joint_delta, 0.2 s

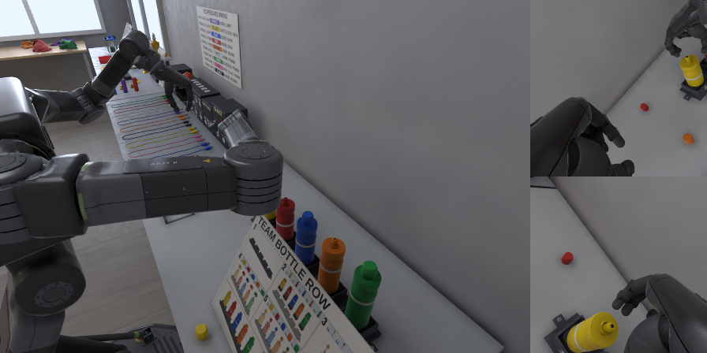R joints 85 27 -96 92 52 -63 63, 549 -53 218, -1 -2 -100, 97 22 -1, 53, tips 15 13 124, 24 81 125, 6 81 125, -10 40 66, -21 40 59. L joints 54 49 -26 116 66 -96 20, 452 239 371, 0 0 -100, -91 42 0, 8, tips 15 -30 125, 15 -63 126, 6 -43 75, -10 -40 66, -22 -39 59. Torso joints 388. Base. Camera 82 -684 732, 51 66 -56, 79 -62 -1

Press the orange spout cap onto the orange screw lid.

R480424484439515577415499t500500500i500500500m500499500r500500500l500500500 L500500500500500500500500t500500500i501500500m500500499r500500500l500500500 B500500500
